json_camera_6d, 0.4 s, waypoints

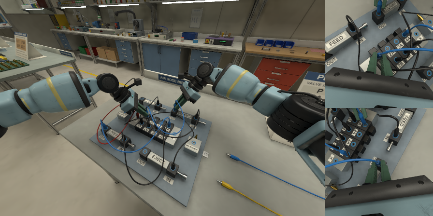R 75 -11 563, -58 68 45, -18 -64 74, 12. L -83 23 521, 58 55 60, 17 64 -75, 12. Base. Head -1 41. Camera 429, 0 -76 -65
{"right": {"position": [0.075, -0.011, 0.563], "rotation": [-0.797, -0.346, -0.495, -0.183, -0.642, 0.744], "gripper": 0.012}, "left": {"position": [-0.083, 0.023, 0.521], "rotation": [0.797, -0.535, -0.280, 0.168, 0.642, -0.748], "gripper": 0.012}, "base": [0.000, 0.000, 0.000], "head": [-0.014, 0.711]}

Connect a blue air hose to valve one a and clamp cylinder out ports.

{"right": {"position": [0.075, -0.001, 0.573], "rotation": [-0.799, -0.336, -0.498, -0.195, -0.639, 0.744], "gripper": 0.000}, "left": {"position": [-0.082, 0.032, 0.530], "rotation": [0.803, -0.533, -0.265, 0.179, 0.640, -0.747], "gripper": 0.000}, "base": [0.000, 0.000, 0.000], "head": [-0.014, 0.711]}
